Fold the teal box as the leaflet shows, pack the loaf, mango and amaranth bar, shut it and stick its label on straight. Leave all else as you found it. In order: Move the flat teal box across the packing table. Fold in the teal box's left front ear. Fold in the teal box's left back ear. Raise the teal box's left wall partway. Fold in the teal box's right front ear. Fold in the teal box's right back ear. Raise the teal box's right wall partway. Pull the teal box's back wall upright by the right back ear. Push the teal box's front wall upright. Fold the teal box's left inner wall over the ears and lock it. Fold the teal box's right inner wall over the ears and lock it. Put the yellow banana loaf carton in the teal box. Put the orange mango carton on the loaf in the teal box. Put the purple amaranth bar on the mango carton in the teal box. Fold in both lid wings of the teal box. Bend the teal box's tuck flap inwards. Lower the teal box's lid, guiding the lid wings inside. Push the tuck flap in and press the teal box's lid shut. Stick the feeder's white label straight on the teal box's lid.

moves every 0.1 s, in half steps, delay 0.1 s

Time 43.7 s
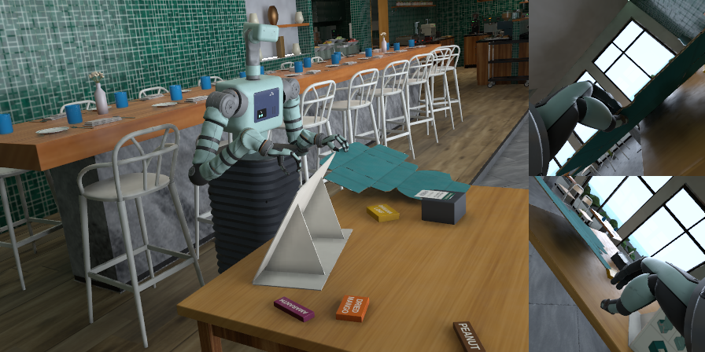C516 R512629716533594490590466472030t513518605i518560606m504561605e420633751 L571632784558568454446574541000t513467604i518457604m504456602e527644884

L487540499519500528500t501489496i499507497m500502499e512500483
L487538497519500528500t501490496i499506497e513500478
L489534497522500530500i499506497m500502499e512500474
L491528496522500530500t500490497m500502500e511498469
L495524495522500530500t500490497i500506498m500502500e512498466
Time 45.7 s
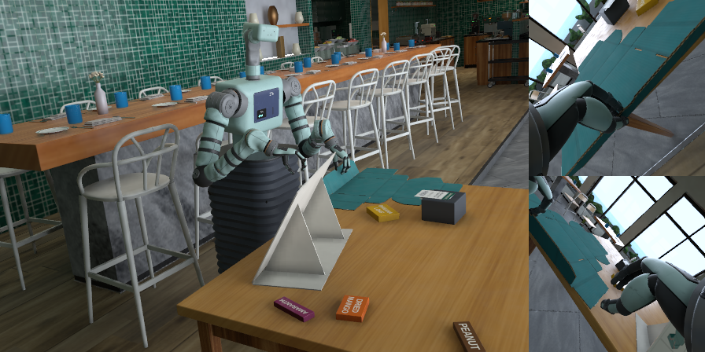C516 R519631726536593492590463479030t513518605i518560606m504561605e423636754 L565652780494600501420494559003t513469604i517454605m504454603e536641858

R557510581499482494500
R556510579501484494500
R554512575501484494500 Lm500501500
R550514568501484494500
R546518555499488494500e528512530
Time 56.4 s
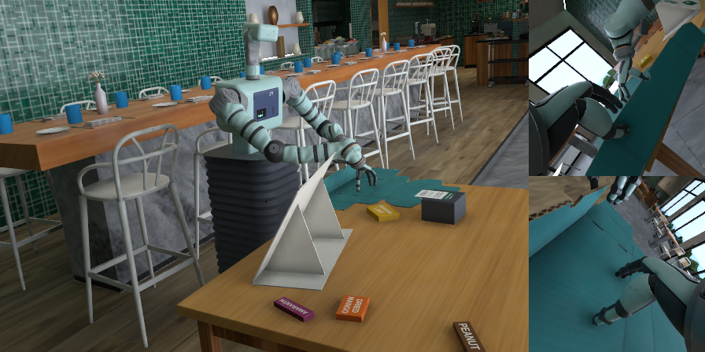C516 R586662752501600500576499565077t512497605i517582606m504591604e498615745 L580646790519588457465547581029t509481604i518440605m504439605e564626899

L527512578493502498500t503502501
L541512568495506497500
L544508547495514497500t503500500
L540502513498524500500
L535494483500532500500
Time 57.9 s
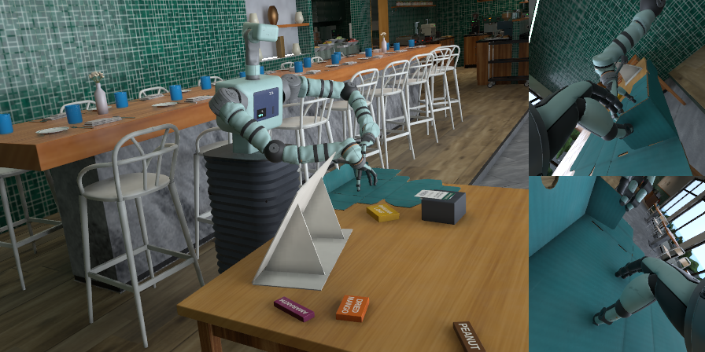C516 R586662752501600500576500565076t512497605i517581606m504590605e498615745 L590645789482584449528554580031t513483604i518440605m504439605e595580888

L455502460500516500500t499497500
L449502469500510500500
L448504482500506500500
L452504495500504500500
L455504503500504500500t501499500
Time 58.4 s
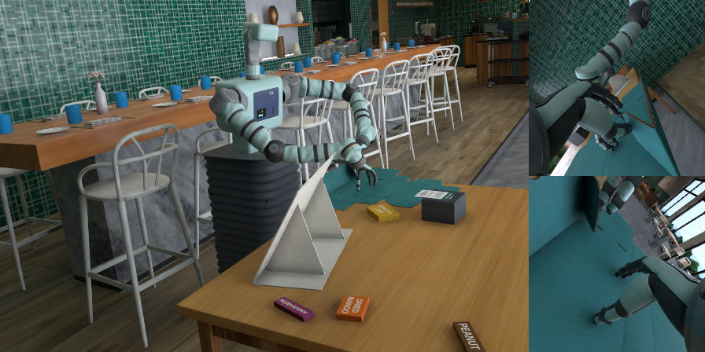C516 R586662752501600500576500565076t512497605i517581606m504590605e498615745 L578646781477585452537553576029t512481604i518440605m504439605e596581878

L467504506t501500500
L502498501500500502500
L543490500500496502500
L559486504500494500500t501501500
L559484512500494500500
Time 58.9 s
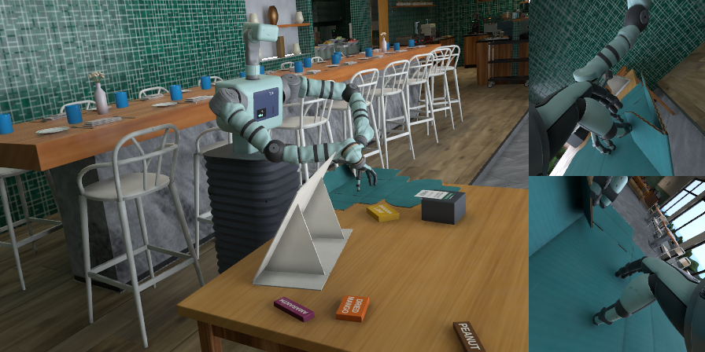C516 R586662752501600500576500565076t512497605i517581606m504590605e498615745 L578646782477585452537553576028t512480604i518440605m504439605e596582879

L553474524500492500500t501502500
L549462531500492500500t500504500i500497500m500498500
L548448527500490498500
L554446518501486494500
L571472505500482490500
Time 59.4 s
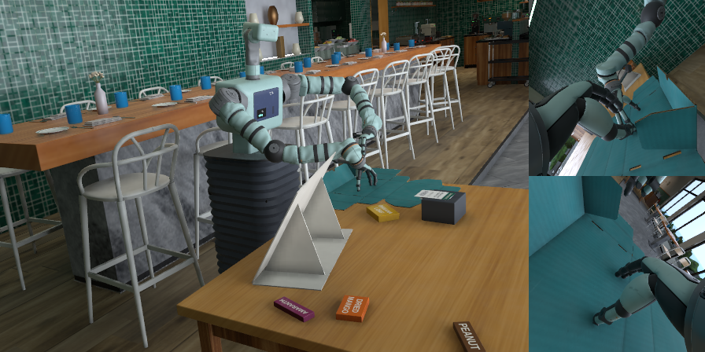C516 R586662752501600500576500565076t512497605i517581606m504590605e498615745 L592636789482585450531553579034t513484604i518437605m504438605e596573886

L587502493498478484500
L594516487499478480500
L589520486499478480500
L557512490499486488500
hold
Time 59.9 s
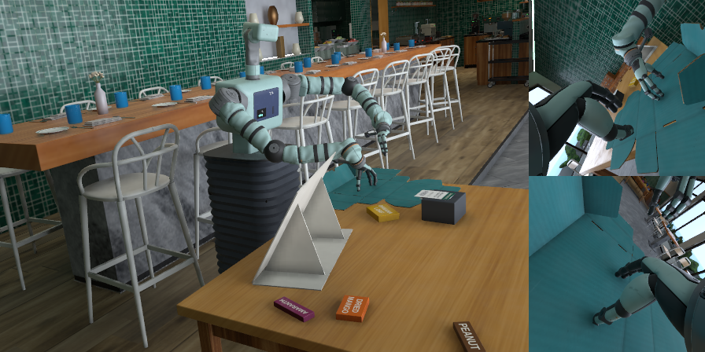C516 R586662752501600500576500565076t512497605i517581606m504590605e498615745 L615637787505585448523550584035t513485604i518437605m504437605e596574886

L501500498500498498500
hold
hold
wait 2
L501502498
L502502493
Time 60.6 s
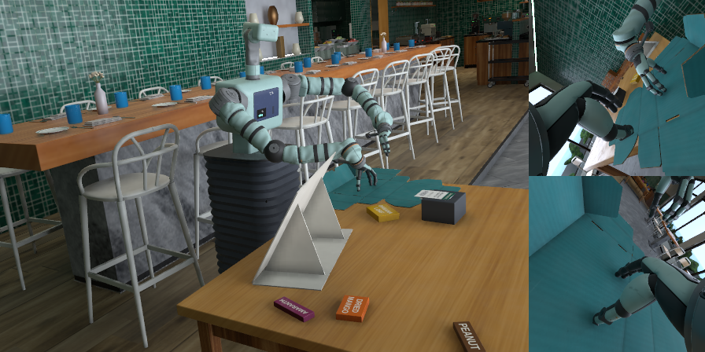C516 R586662752501600500576500565076t512497605i517581606m504590605e498615745 L616637787506585448523550584035t513485604i518437605m504437605e596575886

hold
hold
L506502499500498498500
L539512492500492492500
L573524488501484485500
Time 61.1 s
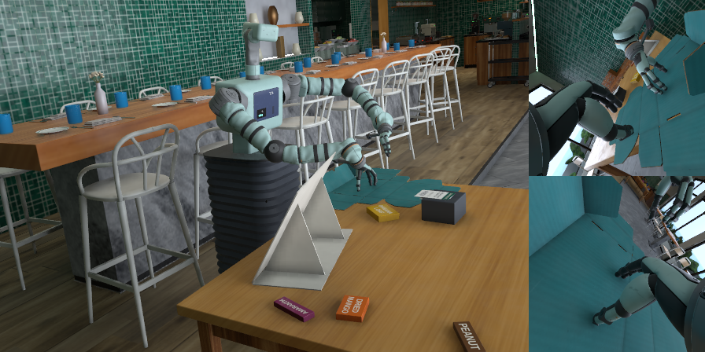C516 R586662752501600500576500565076t512497605i517581606m504590605e498615745 L618638786508585448523550584035t513485604i518437605m504437605e596576886

L573540488498482484500
L557556490499486486500
L534576496500492492500
L516588496501496496500
L497578486
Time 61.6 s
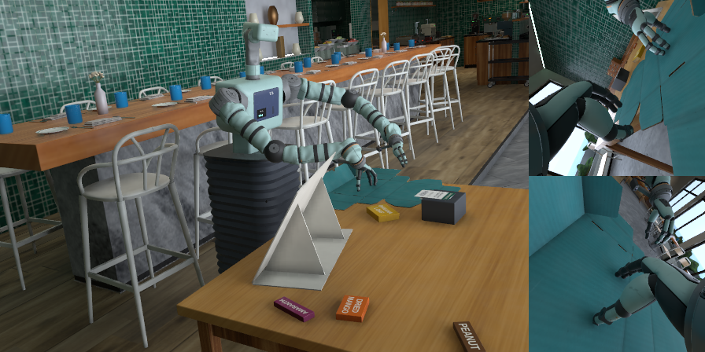C516 R586662752501600500576500565076t512497605i517581606m504590605e498615745 L633653784522583449518548586035t513485604i518437605m504437605e594588878

L484556475
L477522466
L474492461500500500500
L477466466500504500500
L479450472500508500500t501497500
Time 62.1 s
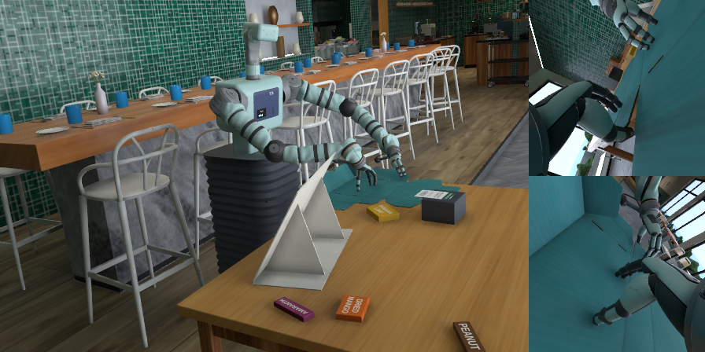C516 R586662752501600500576500565076t512497605i517581606m504590605e498615745 L629661777523583449519548586039t510489604i518437605m504437605e591597870

L478448468502508500500t503495500
L474452463504508501500t503494500
L471460458508504500500
L470472452512500499500t502496500
L466488447516498498500
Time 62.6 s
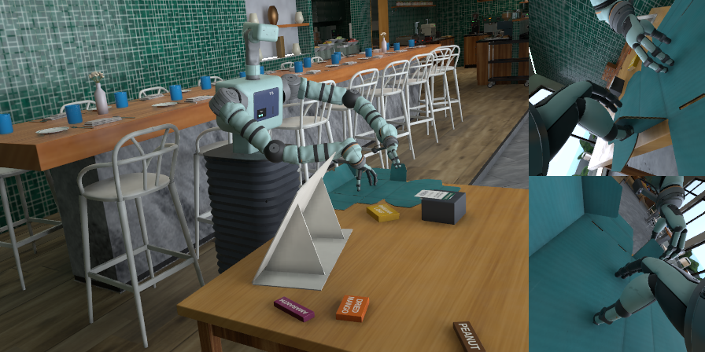C516 R586662752501600500576500565075t512498605i517581606m504590605e498615745 L622649768521585451524544587035t513485604i518437605m504437605e595587868

L466502445518496498500
L469516448518494498500
L472528453516494498500t500498500
L475540459516494498500
L480542470516496498500
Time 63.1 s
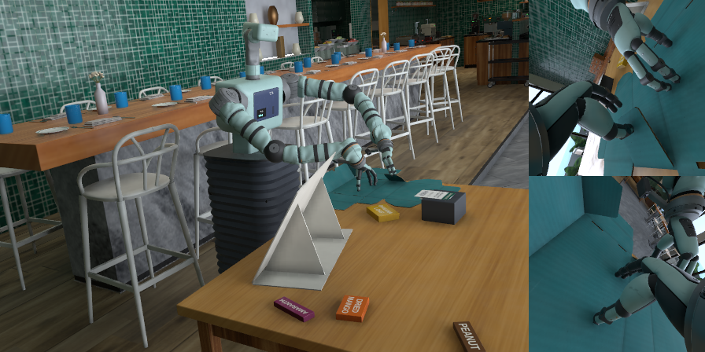C516 R586662752501600500576500565075t512498605i517581606m504590605e498615745 L614653755524591466520529593034t513483604i518437605m504437605e593580851

L496510493504500499500
L513472518492502500500
L523460534490502502500t500501500
L526464537t500501501
L528474536502500500500t500502500
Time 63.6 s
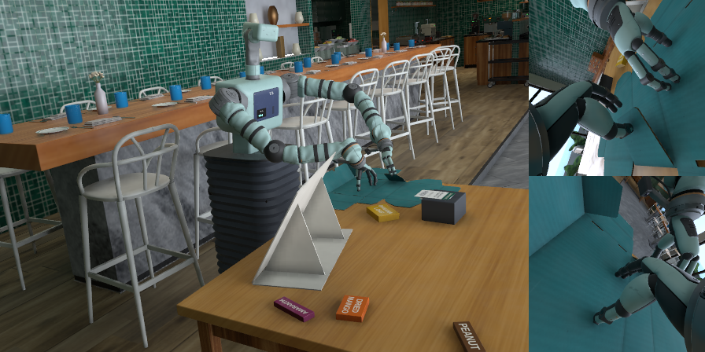C516 R586662752501600500576500565075t512498605i517581606m504590605e498615745 L615651757524591466520530593033t513482604i518437605m504437605e593579851

L528482536510502498500t500497500i500503500m500502500
L522490530514510499500t500495500i500505500m500505500
L515498521515516501500
L507502513516522500500t500499500i500502500m500502500
L502504510516526498500t500495499i500503500m500501500
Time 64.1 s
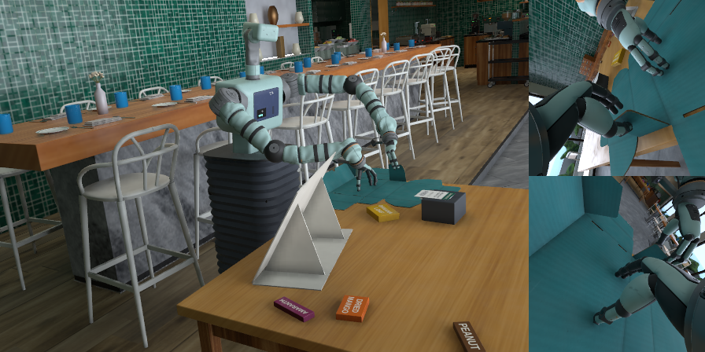C516 R586662752501600500576500565075t512498605i517581606m504590605e498615745 L620648766522594473529520594025t513479605i518441605m504442605e595569853

L500506510516528498500t499499500i500502500m500502500
L499508511518530500500t500497499m500501500
L500506508518528500500t500494498i500504499m500502499
L500506508516526500500t500501500i500501500m500501500
L499504504510516500500
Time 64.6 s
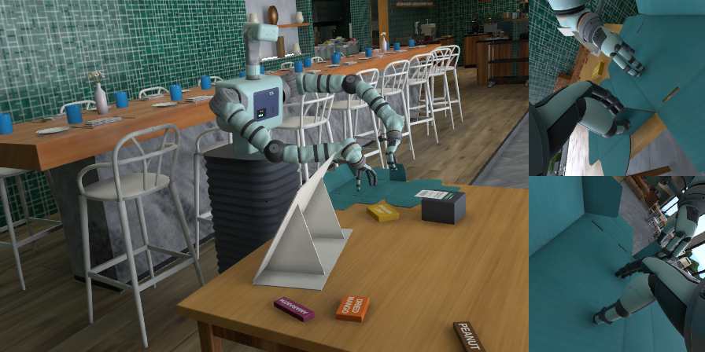C516 R586662752501600500576500565075t512498605i517581606m504590605e498615745 L620650769517597482553506584018t513474603i518445605m504443605e592567844

L500500500i500498501m500500501
hold
hold
Lt500498500i500504500m500503500
Lt500495500i500506500m500506500
Li500507500
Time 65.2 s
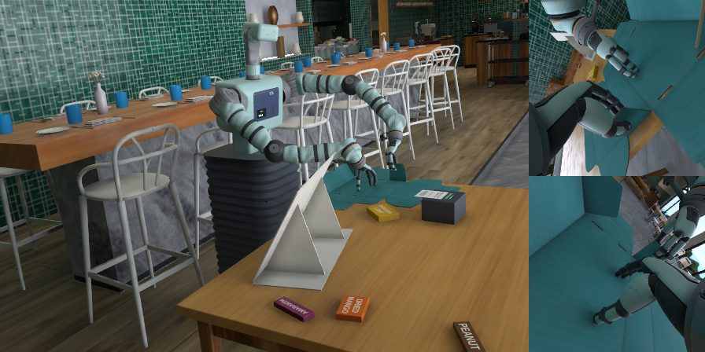C516 R586662752501600500576500565075t512498605i517581606m504590605e498615745 L620650770517597484557503582021t513478604i518444606m504444606e591568841

Lt500496500i500507499m500506499
Lt500496500i500507499m500506499
Lt500496500i500506500m500505500
Lt500496500i500504500m500504500
Lt500496500i500504500m500504500
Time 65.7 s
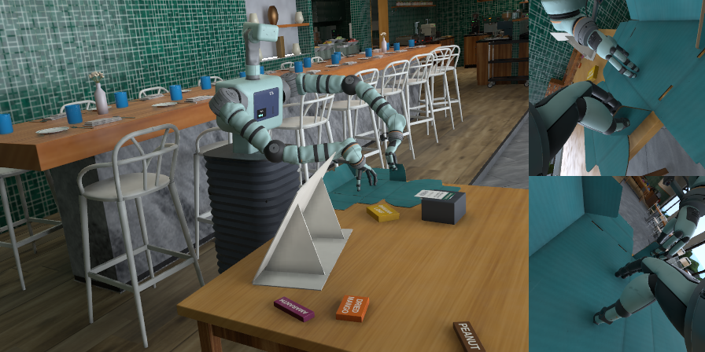C516 R586662752501600500576500565075t512498605i517581606m504590605e498615745 L620650770517597484557503582005t513471604i518454605m504453605e591568841

L498500500t500495500m500504500
L485496508499502494500t500497499i500503499m500500499
L473492517498504490500t501491496i499507497m500502498
L466492521497502488500t503485493i499510495m500504497
L465496523498502490500t503484493
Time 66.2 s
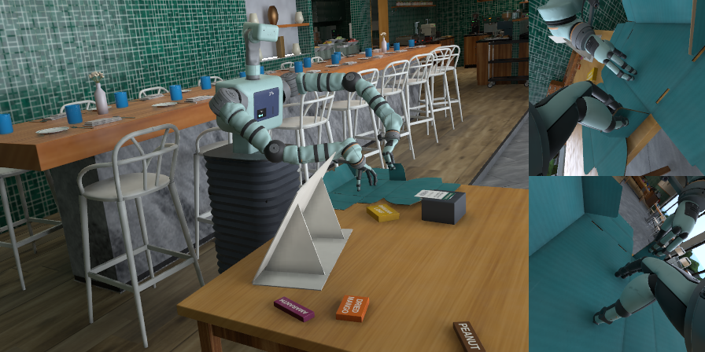C516 R586662752501600500576500565075t513498605i518581606m504590605e498615745 L617649771521596483558502581000t512469605i518457605m504456605e593564845

L465500523496502491500t503485494i499510495
L466502521494502493500t504485495
L487500507500500500500i500511496
L514496490504500507500
L526492479506500509500
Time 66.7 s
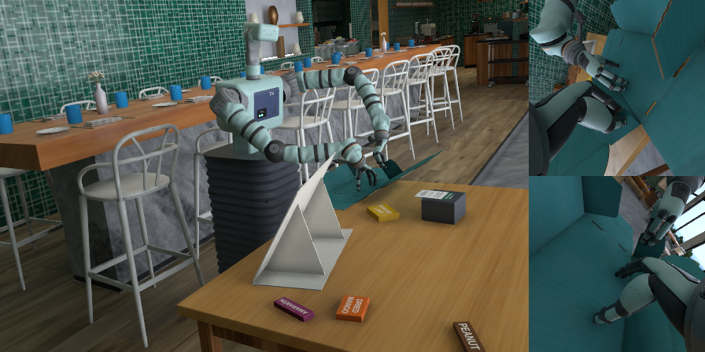C516 R586662752501600500576500565075t513498605i518581606m504590605e498615745 L611649776528594480559500581000t511468604i517457605m504456604e595559852

L526494479506500507500t503489496i498508496m500503499
L517496486t500496499i498503499m500501500
L507496494502500501500t499500500i499499500m500499500
Lt499501500i500498500m500498500
Lt499501499i500498499m500498499
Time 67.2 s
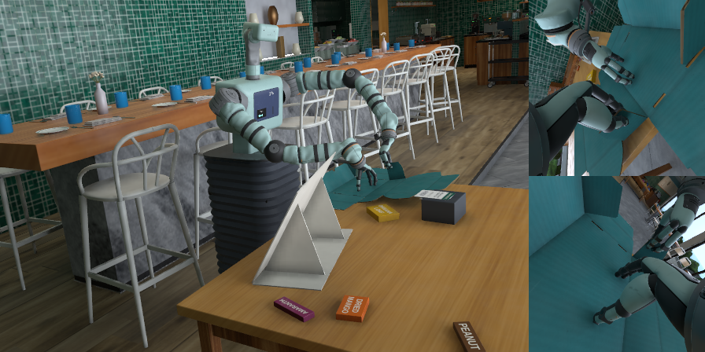C516 R586662752501600500576500565075t512498605i517581606m504590605e498615745 L615648772523596483559500581000t512469605i519457606m503456605e593561846

Lt499502500i500497500m500497500
Lt500505499i500492500m500494500
Lt501510500i500487500m500489501
Lt501508500i499489500m500490501
hold
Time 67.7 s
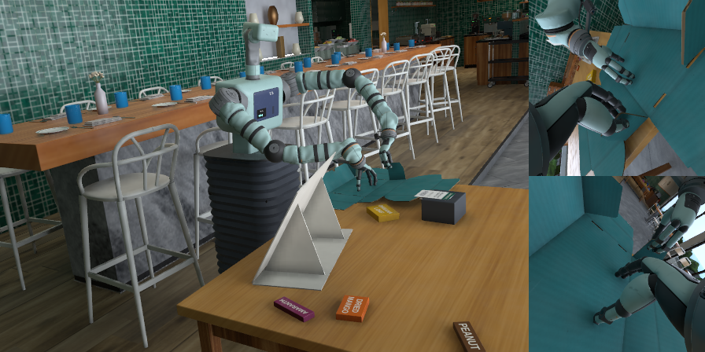C516 R586662752501600500576500565075t512498605i517581606m504590605e498615745 L615648772523596484559500581013t511475604i519449605m503449604e593561846

Lm500497500
hold
Lm500499500
hold
hold
L502460508497502505500t501502500i500497500m500497500e503470512
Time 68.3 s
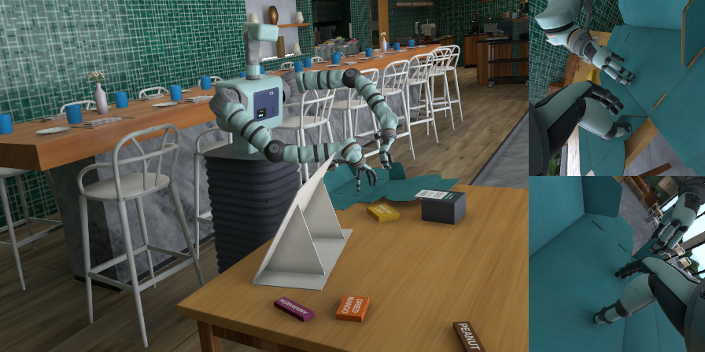C516 R586662752501600500576500565075t512498605i517581606m504590605e498615745 L615648772523596484559500581025t512480604i518442605m503442605e593561846

L506428523492502510500
L513450552483500514500i500498500
L522488581476496518500t500501500
L529514600470494520500
L530524606467496518500
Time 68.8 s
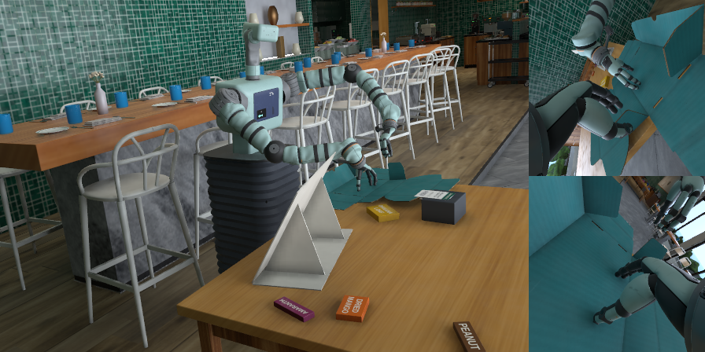C516 R586662752501600500576500565075t512498605i517581606m504590605e498616745 L618639786513594470557518580030t513482604i518439605m503439605e597557862

L529528608467496518500
L528528604468494520500
L526534597469494518500
L523542585473496515500
L513562554482498511500e489572497
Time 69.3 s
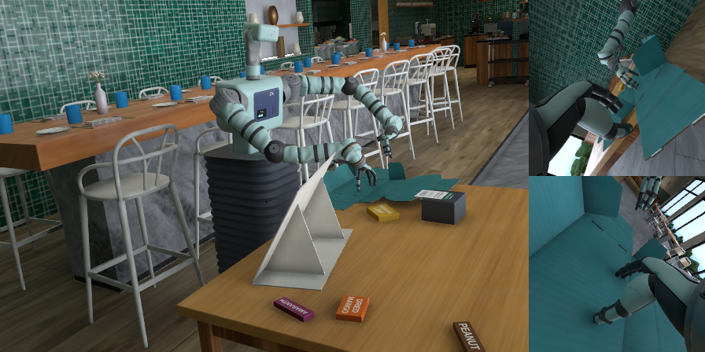C516 R586662752501600500576500565075t512498605i517581606m504590605e498616745 L625647813500582443548550572030t513482604i518439605m503439605e596574887

L501578522491498506500
L487570489
L478548468
L474510463
L472476464500500500500
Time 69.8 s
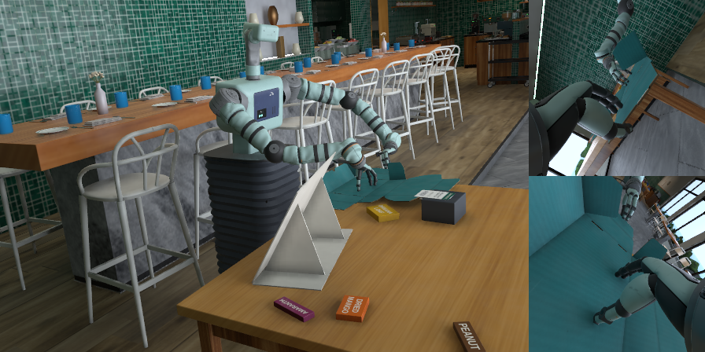C516 R586662752501600500576500565075t512498605i517581606m504590605e498616745 L623663814497578438545557569030t513482604i518439605m503439605e593590883

L478444470
L484422475
L483416473
L478418468
L472426460e504444507
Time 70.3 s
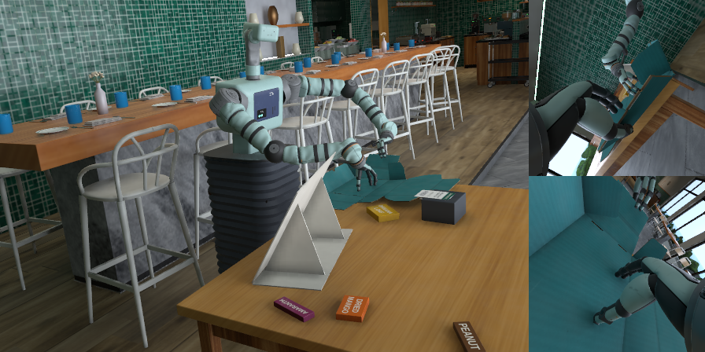C516 R586662752501600500576500565075t512498605i517581606m504590605e498616745 L617645807498578438545557569031t513483604i518439605m503439605e596578889

L467432450t500498500
L461440444
L456450439
L453462433t500497500
L452474431
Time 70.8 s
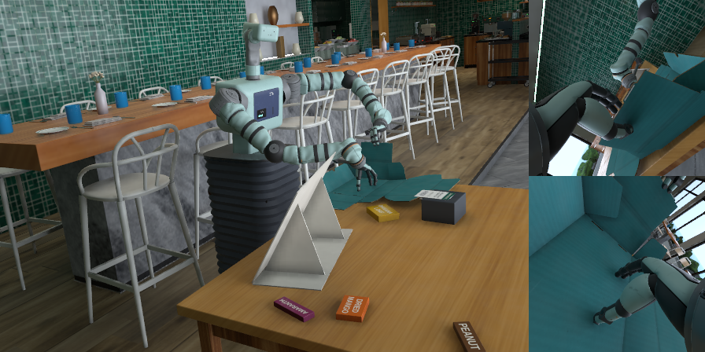C516 R586662752501600500576500565075t512498605i517581606m504590605e498616745 L607629792498578438545556569031t513483605i518439605m503439605e596566889

L449488428
L447502428
L449516428
L456522437502500500500
L481504472509496496500
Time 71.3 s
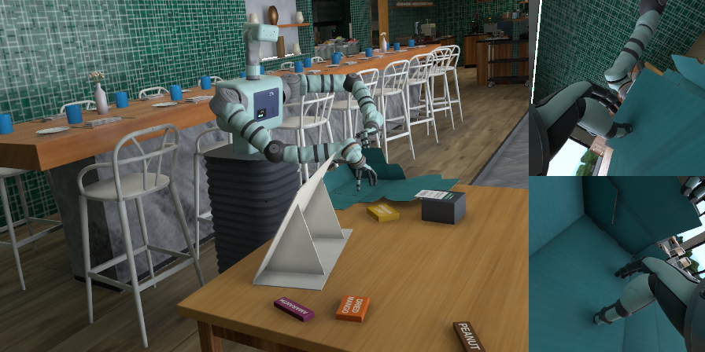C516 R586662752501600500576500565075t512498605i517581606m504590605e498616745 L593629773497578438545556569030t512482605i518439605m503439605e598569878

L510476506517494492500
L528458520517494494500t501498499
L538448520512496497500
L543440516
R493522496i500492501 L540440513504500499500t501503500i500497500m500497500
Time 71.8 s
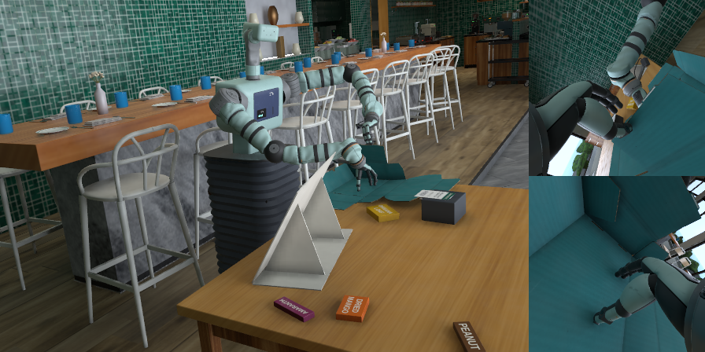C516 R586662752501600500576500565075t512498605i517581606m504590605e498616745 L598621776503585447544546577029t513481604i518439605m503439605e598558876

R487510491 L518470500517498502500t501510500i500492500m500492500
R482494484 L495504487532496503500t500511501i500491500m500491500
R478480479499502502500 L483516480537496501500i500493500
R476468479t500505500i500495500m500497501e482494476 L478516479538494503500
R476460485500502500500 L475516483536494504500
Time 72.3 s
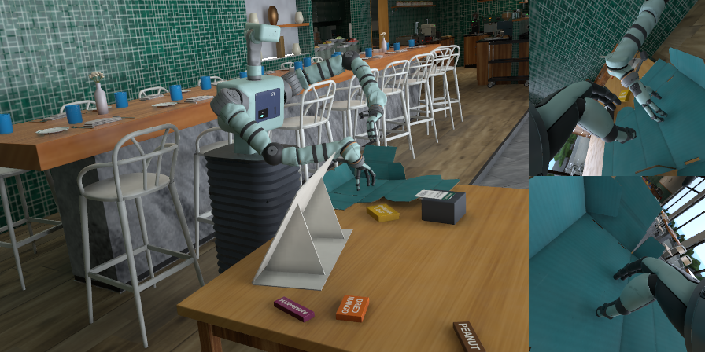C516 R583660749499600499577501564060t513508606i517574607m504586605e495617743 L600619774503595468541528587048t513491605i518430605m503430605e594542867

R477462489500504500500t500491499i500506499m500499500 L478516487533494502500t500502500i500498500m500498500
R486476493t500496499i500501499m500494500 L488510493520496499500t500507500i500493500m500493500
R495492497t500502498i500494499m500490499 Lt500512500i500488500m500488500
Rt500506499m500489500 Lm500489500
R499496502t500507500i500496500m500489500 L500498502
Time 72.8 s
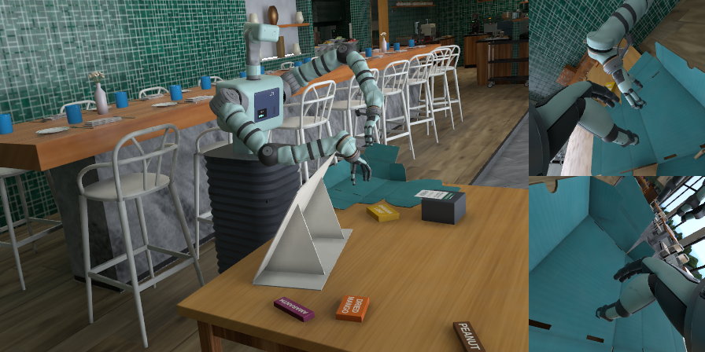C516 R580654746499600499578501562055t513507605i517571606m504578605e491616738 L597622772502599487538511592067t513500605i518421606m503421605e588533851

Rt500503500i500496500m500490500 Li500498500
R489490499501502498500t500503500m500495500 L493502498506500501500
R480480493501506496500t500499500i500499500m500500499 L488512495517498502500e486502458
R467472490502512491500t500504499i500496499m500499499 L485520491521498501500e483504455
R458468490505518486500t500501500i500499500m500498500 L487522489516498500500e490516459
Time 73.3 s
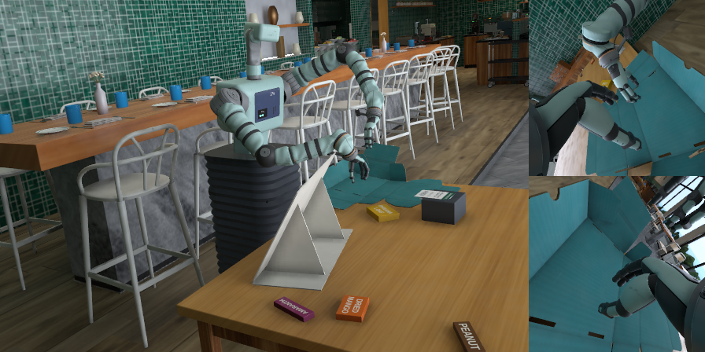C516 R577651746502600499580499560044t513512605i517567605m504569605e489617737 L596624772501600495537505593075t513504605i518417606m503417605e586532847

R449468492506522484500t500503500i500498500 L489524490511498501500e497524470
R444470497506524482500t500499500i500501500 L490524494e504528483
R440470498507526480500 L493526496e508530490
R438470499507528478500t500499500 L493524496e505528488
R438472499507530478500 L492524494e505528488
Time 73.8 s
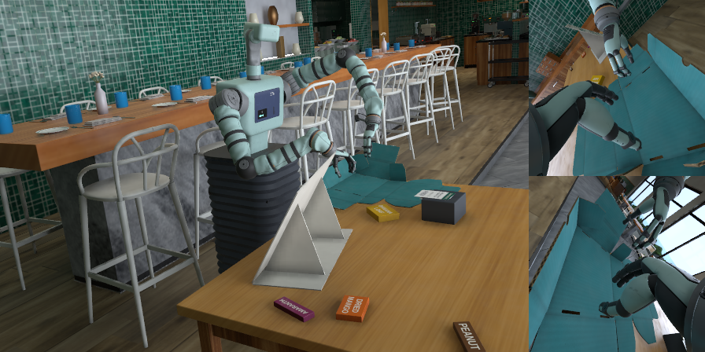C516 R563642744519598503590481540040t513513604i517566605m504566605e469626735 L594631770500600502536498593075t513504605i518417606m503417605e586537841

R438474499507530478500 L492526494
R437472497507528478500 L495526495
R438472499507528478500 L495526495
R438472501507530478500e429528565 L493524496
R440472500507530478500e434526574 L493524496
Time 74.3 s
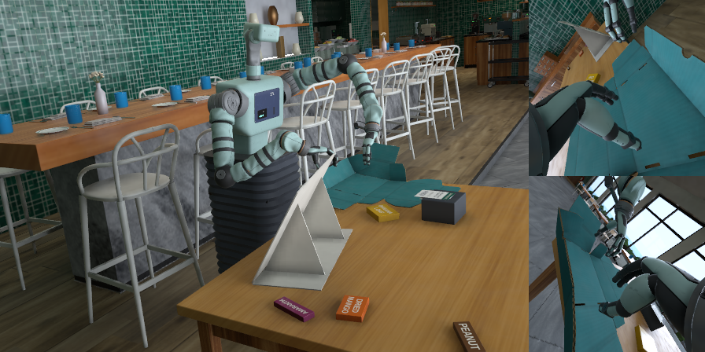C516 R547635743540592501591460513041t513513605i517566605m504566605e446635744 L592639767500600501536498593075t513504605i518417606m503417605e587543838

R446476499507524480500e446518567 L492536494
R459482500504520484500e460514553 L492550492
R475488500502514491500e478508534 L491566488
R490494500501506496500e492502516 L488580484
Re499500504 L489578490
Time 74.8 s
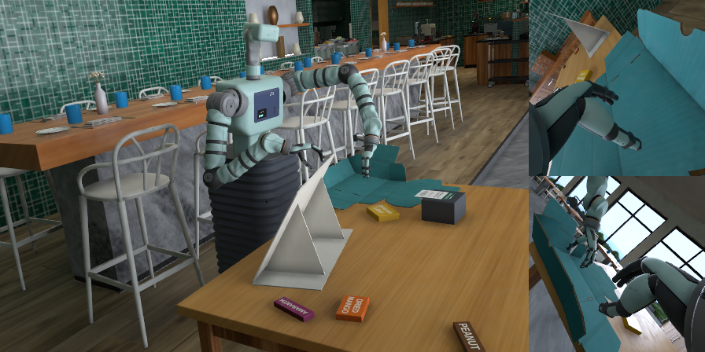C516 R536630742552585496585447494041t513513605i517566605m504566605e432640759 L590653765500600502536498593075t513504605i518417606m503417605e587555834

L493562496
L496538499
hold
L499526504
Lm501497502
